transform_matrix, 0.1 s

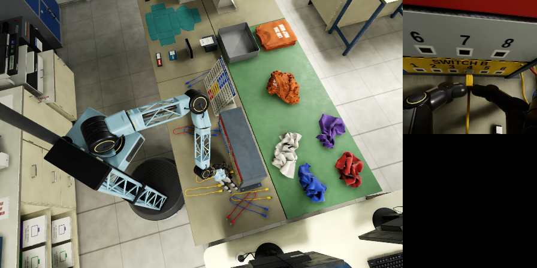R 327 -588 49, 42 -55 -72, -75 -66 6, 6, tips 0 -17 158, 30 126 155, 0 13 160, -30 126 156. Camera -26 -639 1659, 30 22 -93, 48 -88 -5
matrix: 0.509 -0.750 0.422 0.327 -0.516 -0.659 -0.548 -0.588 0.689 0.061 -0.723 0.049; gripper: 0.006; thumb: 0.000 -0.017 0.158; index: 0.030 0.126 0.155; middle: 0.000 0.013 0.160; ring: -0.030 0.126 0.156

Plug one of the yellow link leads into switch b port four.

matrix: 0.509 -0.750 0.422 0.327 -0.516 -0.658 -0.548 -0.589 0.689 0.062 -0.722 0.049; gripper: 0.000; thumb: 0.000 -0.005 0.150; middle: 0.000 -0.006 0.149
